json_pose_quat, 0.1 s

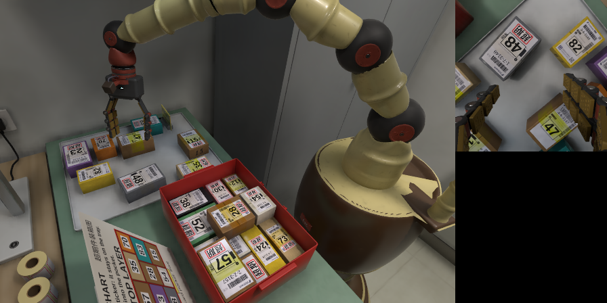R 698 -330 164, 9 19 -98, 89 -46 -1, 94. Base. Camera 657 395 672, -28 -71 -65, -94 33 5
{"arm": {"position": [0.698, -0.330, 0.164], "rotation": [0.057, -0.850, -0.516, -0.087], "gripper": 0.094}, "base": [0.000, 0.000, 0.000]}

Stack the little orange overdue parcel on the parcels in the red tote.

{"arm": {"position": [0.715, -0.356, 0.161], "rotation": [0.052, -0.891, -0.440, -0.101]}}
